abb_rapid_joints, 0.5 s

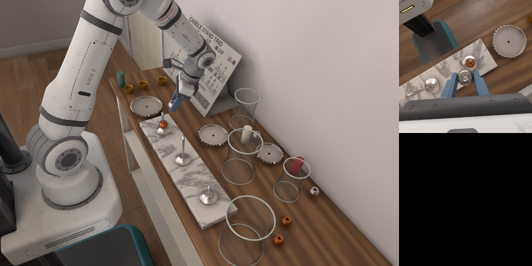R joints -17 28 111 18 60 29, 448 181 175, -37 16 -92, 40 92 1, 32. Torso joints 480. Base. Camera 117 -595 865, 36 62 -70, 89 -45 6
MoveAbsJ [-17.1,28.1,111.2,17.8,60.2,28.8], vmax, fine, tool0;
g_MoveTo 32.3;
Set_torso [480.4];
Set_base [0.0,0.0,0.0];

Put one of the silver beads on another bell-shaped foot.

MoveAbsJ [-3.7,22.0,117.6,11.9,62.3,19.3], vmax, fine, tool0;
g_MoveTo 28.3;
